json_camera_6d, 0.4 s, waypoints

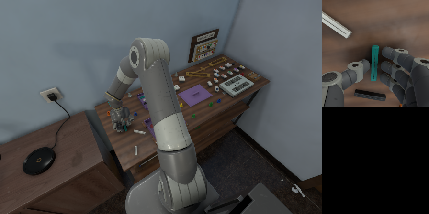R -245 119 972, 0 65 76, -94 26 -22, 21, tips 0 -23 176, 30 21 178, 0 21 178, -30 21 178. Base. Camera 843, 0 -65 -76
{"arm": {"position": [-0.245, 0.119, 0.972], "rotation": [0.342, 0.717, -0.607, -0.940, 0.263, -0.219], "gripper": 0.021, "thumb": [0.000, -0.023, 0.176], "index": [0.030, 0.021, 0.178], "middle": [0.000, 0.021, 0.178], "ring": [-0.030, 0.021, 0.178]}, "base": [0.000, 0.000, 0.000]}

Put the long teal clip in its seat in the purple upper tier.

{"arm": {"position": [-0.245, 0.120, 0.974], "rotation": [0.341, 0.718, -0.606, -0.940, 0.262, -0.219], "gripper": 0.012, "thumb": [0.000, -0.019, 0.176], "index": [0.030, 0.017, 0.178], "middle": [0.000, 0.016, 0.178], "ring": [-0.030, 0.017, 0.178]}, "base": [0.000, 0.000, 0.000]}
